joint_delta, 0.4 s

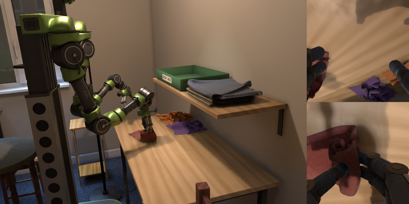R joints -34 10 100 26 -101 112, 441 46 78, 10 -20 -97, 32 -92 22, 5, tips 0 -18 145, 12 3 147, -12 4 147. L joints 46 -16 135 16 -79 -169, 356 396 140, 24 -26 -94, 69 73 -2, 90, tips 0 54 145, 12 -54 146, -12 -53 147. Torso joints 608. Base. Camera 322 -1433 670, 11 96 -27, 99 -13 -6

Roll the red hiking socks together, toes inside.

R416515472390498484495t500511497i500491496m500492496 L500500500500500500499t500500500i500500500m500499499 B500500500
